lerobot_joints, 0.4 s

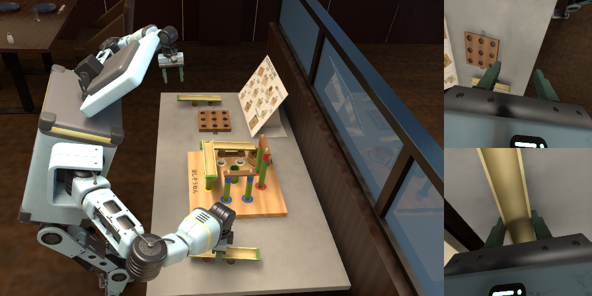R joints 98 64 -93 102 -100 76 56, 469 -374 43, 0 0 -100, 29 96 0, 47. L joints 123 77 -75 111 102 -106 -61, 415 411 317, 8 -7 -99, -99 13 -9, 64. Torso joints 441. Base. Camera 245 -1124 1193, 21 74 -64, 97 -23 5
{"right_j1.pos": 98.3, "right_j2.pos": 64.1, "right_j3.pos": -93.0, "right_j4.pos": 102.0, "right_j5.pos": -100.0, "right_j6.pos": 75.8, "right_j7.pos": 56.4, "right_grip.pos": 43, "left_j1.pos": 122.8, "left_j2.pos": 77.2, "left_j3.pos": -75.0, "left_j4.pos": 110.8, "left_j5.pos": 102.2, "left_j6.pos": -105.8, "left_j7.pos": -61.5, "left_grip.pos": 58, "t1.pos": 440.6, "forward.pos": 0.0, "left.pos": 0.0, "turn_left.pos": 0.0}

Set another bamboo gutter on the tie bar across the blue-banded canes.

{"right_j1.pos": 99.4, "right_j2.pos": 64.6, "right_j3.pos": -92.2, "right_j4.pos": 103.0, "right_j5.pos": -99.2, "right_j6.pos": 77.5, "right_j7.pos": 56.5, "right_grip.pos": 33, "left_j1.pos": 122.8, "left_j2.pos": 77.2, "left_j3.pos": -75.0, "left_j4.pos": 110.9, "left_j5.pos": 102.2, "left_j6.pos": -105.8, "left_j7.pos": -61.5, "left_grip.pos": 58, "t1.pos": 440.6, "forward.pos": 0.0, "left.pos": 0.0, "turn_left.pos": 0.0}
